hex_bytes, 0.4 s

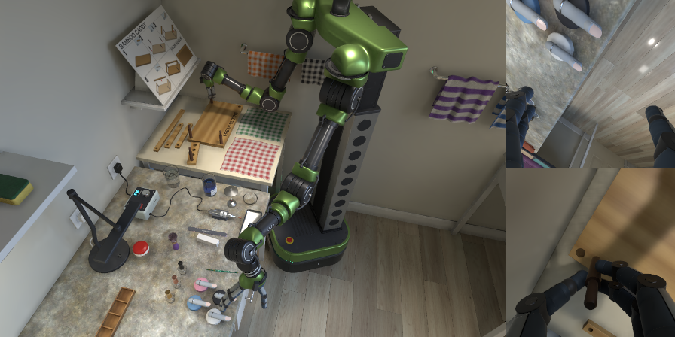R -242 1124 1636, 1 99 15, 39 13 -91, 4, tips 0 -10 144, 12 14 146, -12 9 146. L -27 1146 442, -25 88 -41, 93 33 15, 126, tips 0 75 145, 12 -74 147, -12 -74 147. Base. Camera 1219, 0 73 68, 100 0 0

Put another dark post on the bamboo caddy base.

81973586A7F27EB830FFF8008008008008008008008008008037FF7FC800800800000800800800800800800800800800800800800
